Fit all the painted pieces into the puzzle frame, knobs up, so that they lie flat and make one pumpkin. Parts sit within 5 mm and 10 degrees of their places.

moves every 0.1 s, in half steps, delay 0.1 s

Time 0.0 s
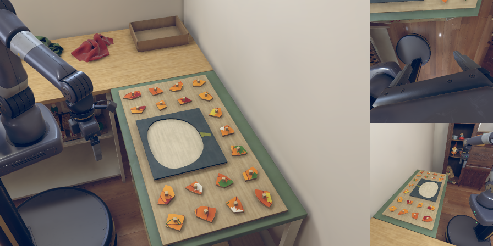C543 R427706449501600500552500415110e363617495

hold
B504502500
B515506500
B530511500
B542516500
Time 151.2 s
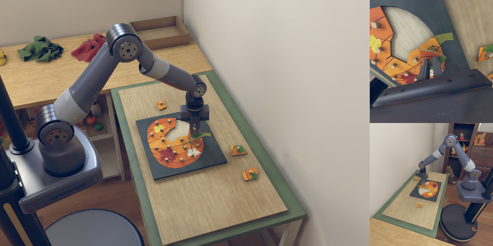C543 R506760528501600500600499504011e451643501

R449502594502492500500
R456508581502494500500
R469520557500496500500
R479528537500496500500
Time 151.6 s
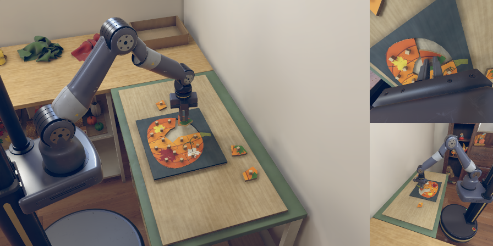C543 R497763546501600500600499509011e447644511

R490526519
R497520507
R498510500
hold
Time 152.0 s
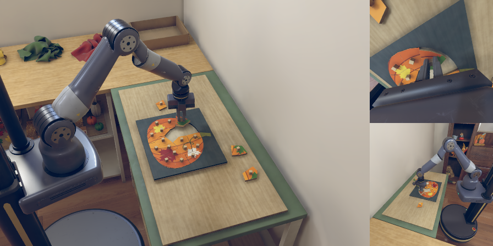C543 R496767549501600501599499510011e448647513

R498498498
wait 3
R500498498
R501498496
hold
hold
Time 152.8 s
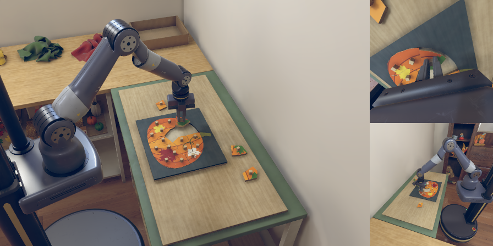C543 R496767548501600501599499510011e448647513

hold
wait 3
R498502500
R498506502
R500510502
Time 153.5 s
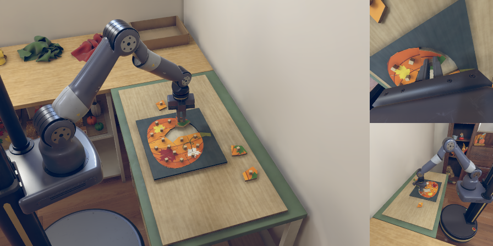C543 R495768548501600501599499510011e448648514

R500510500
R498508500
R498506502
R498506502
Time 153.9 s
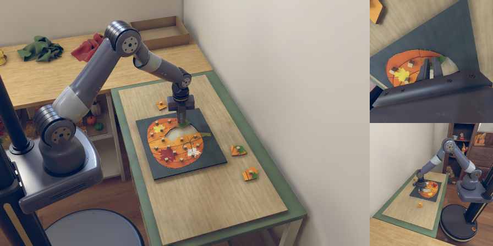C543 R495770549501600501599499510011e449649514

R500506500
hold
hold
hold
R498502500500500500516
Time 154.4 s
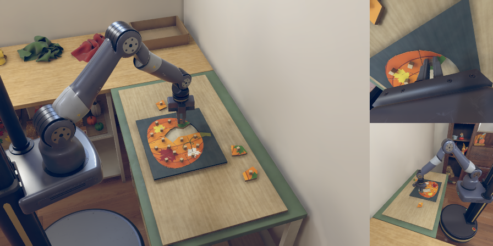C543 R495771549500600501599500510011e449649515

hold
hold
hold
R501486496
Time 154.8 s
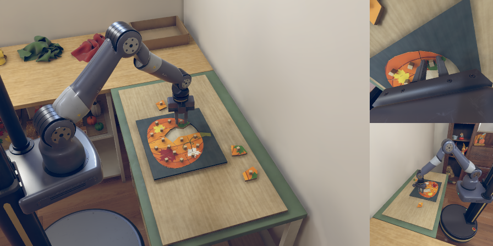C543 R495771549500600500599500510027e449650515

R503466496500502500500
R510458490500508500500
R522462480500514500500
R543474467500526500500
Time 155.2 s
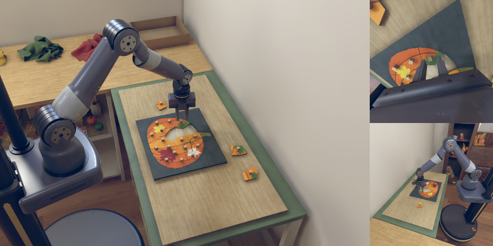C543 R498764547500600500600500505027e448646512

R564486455500540500500
R580496442500550500500
R590498436500556500500
R594498434500558500500
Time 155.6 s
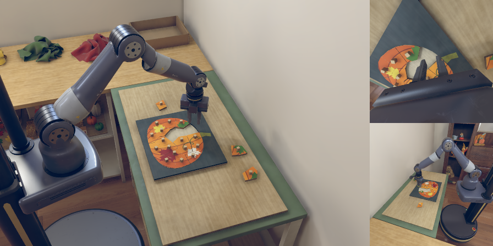C543 R515762536500600500595500470027e456650505

R594498432500558498500
R594500432500558498500
R594500434500558498500
R592500436500558500500
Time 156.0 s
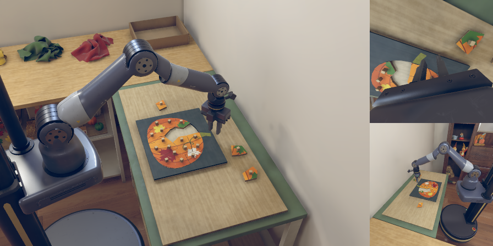C543 R536762522500600501573500432027e466660498

R585498439500554500500
R571506448500546498500
R557516460500536498500
R537522475500524500500
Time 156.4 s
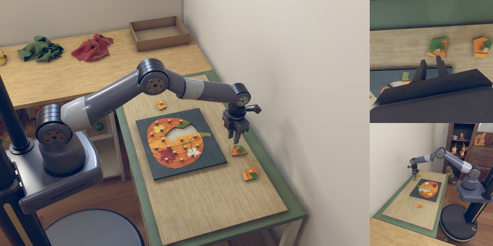C543 R552764511500600501546501411027e475674492

R519522487500512500500
R505516493
R501506496
hold
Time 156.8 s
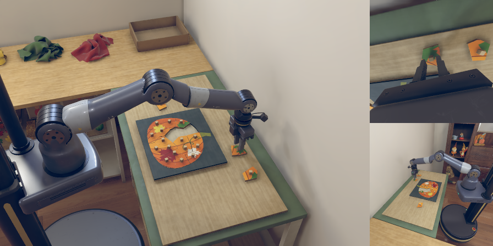C543 R554768509500600501541501409027e477680491

hold
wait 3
R498498502
hold
R498498502
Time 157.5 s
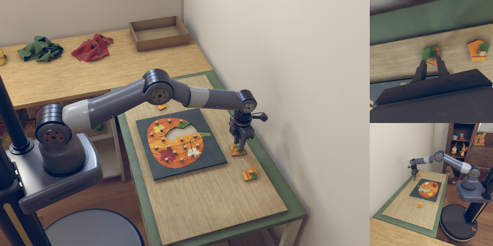C543 R554768509500600501541501409027e477680491

hold
hold
R498510500
R498522500
R498524500
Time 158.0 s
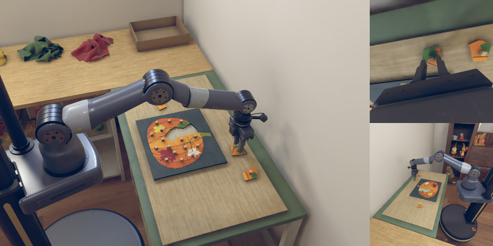C543 R554770509500600501541501409027e477681491

R498516500
hold
hold
hold
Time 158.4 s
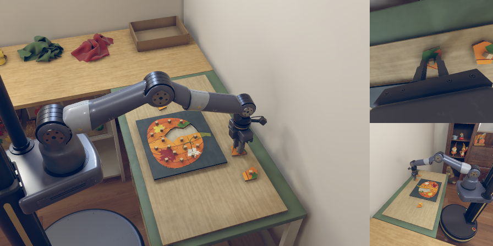C543 R554773509500600501541501409027e477682491

R498498498500500498473
hold
hold
hold
hold
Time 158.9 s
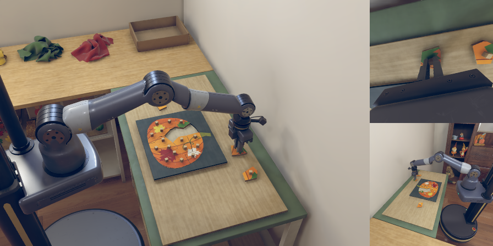C543 R554773509501600501541501409011e477682491

hold
R498484502
R495456503500498502500
R489440506498488500500
R477446512498476500500
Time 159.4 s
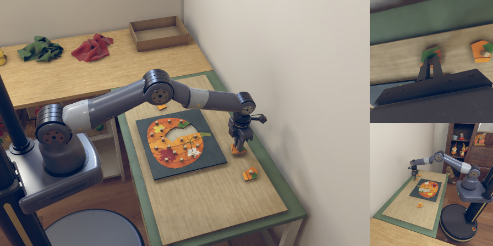C543 R554767510500600501542501409011e475677491

R461464521500460500500
R447480531500442502500
R438492535500430500500
R431498540500424500500
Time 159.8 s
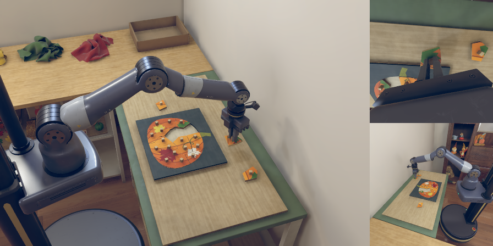C543 R545760515500600500571500429011e470664494

R427498541500420500500
R429498541500420502500
R429498541500420502500
R429498541500420500500
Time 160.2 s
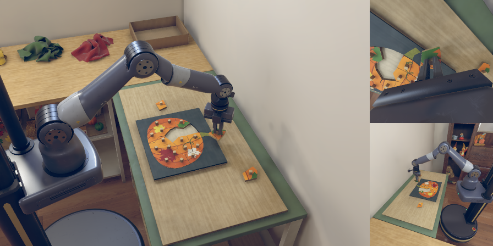C543 R530760524500600500598500481011e462655499

R427498541500418500500
R431498540500420500500
R436500539500426500500
R443504532502436500500
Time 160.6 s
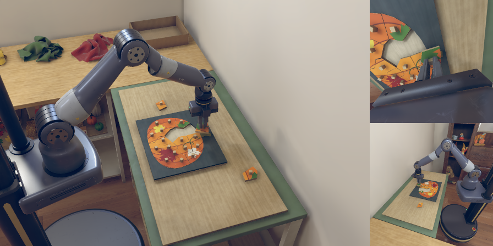C543 R515760533501600500591499540011e454648504

R455512524502450502500
R468522516500464502500
R480528510500478500500
R489524504500490500500
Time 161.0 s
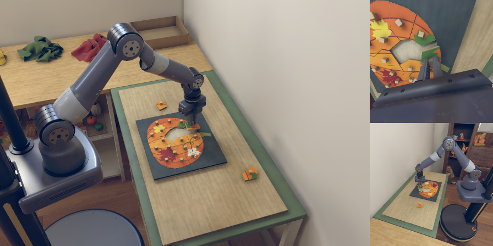C543 R506764538500600500573500569011e453648507

R496514499
R500506498
hold
hold
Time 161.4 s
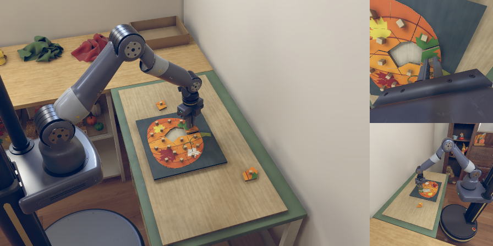C543 R506767539500600500571500570011e453649508

hold
hold
hold
R498498498
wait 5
R498502498
R498504498
R498508498
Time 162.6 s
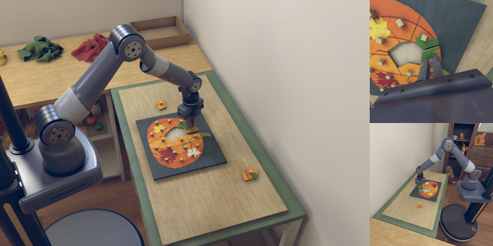C543 R505768538500600500571500570011e454649508

R498510500
R500508500
R502506500502500498500
R502506500
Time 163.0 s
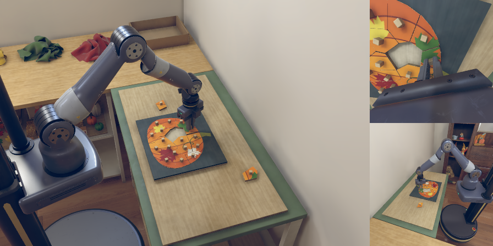C543 R505770539500600500571500570011e454650508

R500504500
hold
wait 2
R498502500500500500516
hold
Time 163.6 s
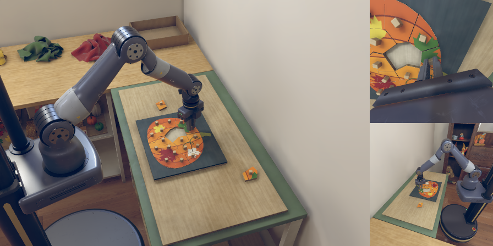C543 R506771539501600501571499570011e455651508

hold
R500498498
hold
hold
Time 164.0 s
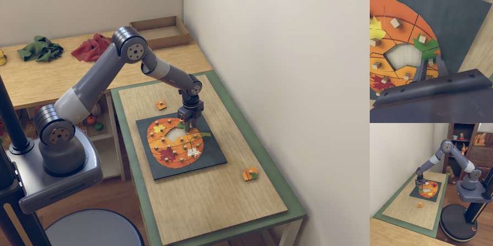C543 R506771539500600501571499570027e455651509

R498488500
R496468499
R490458508500504500500
R482462521500508500500
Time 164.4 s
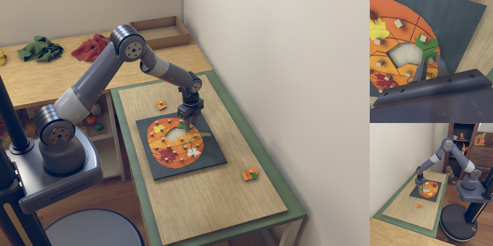C543 R506767539501600501571499570027e454649508

R468476539500512500500
R452486558500518500500
R441496572500524500500
R436498581500526500500
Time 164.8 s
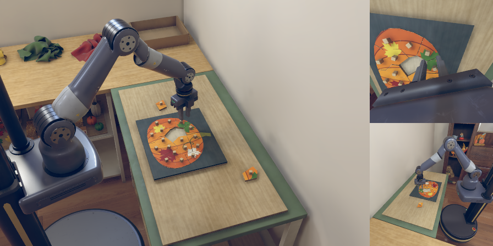C543 R497762549500600501579499561027e448646511

R433498585500528500500
R433498585502528500500
R433500583502528500500
R436500579500526500500
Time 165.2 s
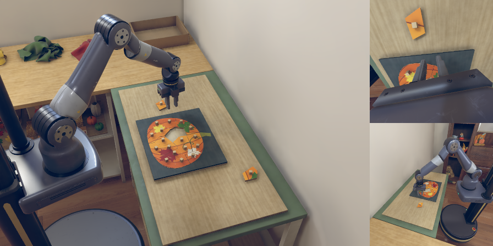C543 R483762568501600501590499544027e440646521

R446506567500522500500
R460516551502516500500
R473522534502510500500
R485522515502506502500
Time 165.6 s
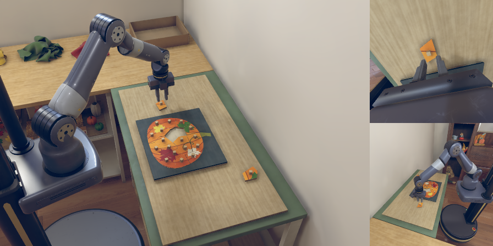C543 R472766582501600501596499529027e434650531

R495514505
hold
hold
hold
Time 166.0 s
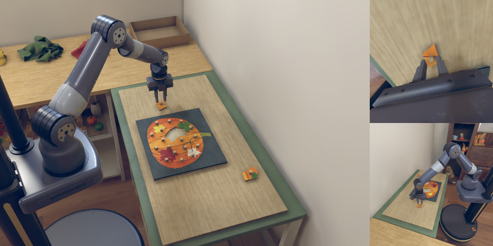C543 R471768583500600501596500528027e435652532

hold
R498512498
R498522498
R498522498
R500516498500500498500
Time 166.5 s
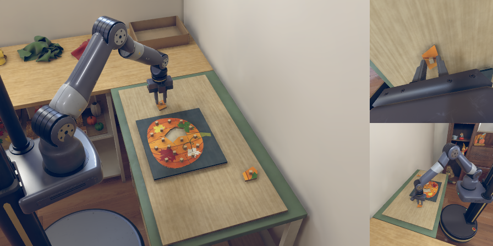C543 R471772583500600501596500528027e436654533

hold
hold
R498498498
hold
R498498498500500500473
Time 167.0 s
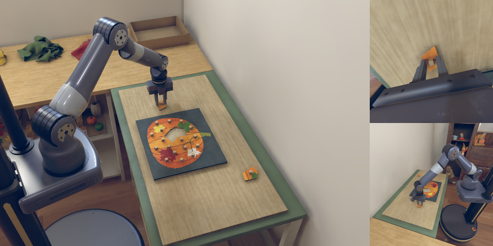C543 R471773583500600501596499528027e436654533

hold
R500498498
hold
R501494496
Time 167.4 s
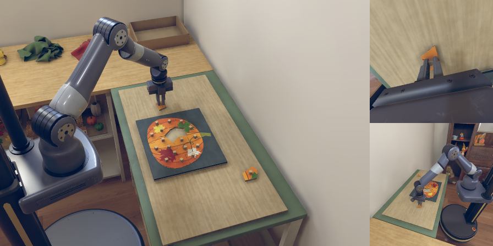C543 R471773583500600501596499528011e436654534

R499470494
R500446490500498500500
R505440474500496500500
R511452453500492500500
